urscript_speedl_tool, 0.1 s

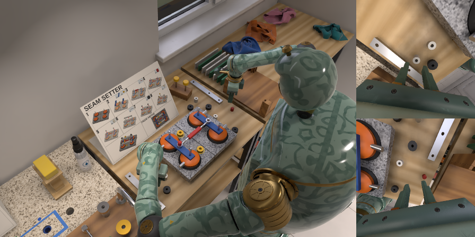R 274 999 971, 1 100 -1, 22 0 98, 31. L -78 1060 549, 1 100 -1, 97 -1 -24, 34. Base. Camera 1123, 2 77 64, 100 -2 0

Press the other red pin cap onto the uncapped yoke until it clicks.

speedl(in_tool([-0.036, 0.075, 0.161, 0.05, 0.11, -0.02]), a=5) # right
rq_move(184) # right
speedl(in_tool([0.000, 0.000, 0.000, 0.00, 0.00, 0.00]), a=5) # left
rq_move(177) # left
set_base([0.000, 0.000, 0.00])
